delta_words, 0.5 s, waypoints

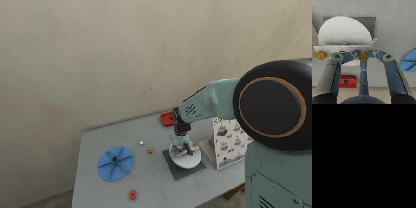R 111 584 362, 0 100 1, -99 0 17, 19, tips 0 -18 146, 14 8 146, -16 8 146. Base. Camera 721, 0 61 79, 100 0 0

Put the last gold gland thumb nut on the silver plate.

R left 2 down 2 away 2 cw 56 close 15t500515493i484491491m517489490
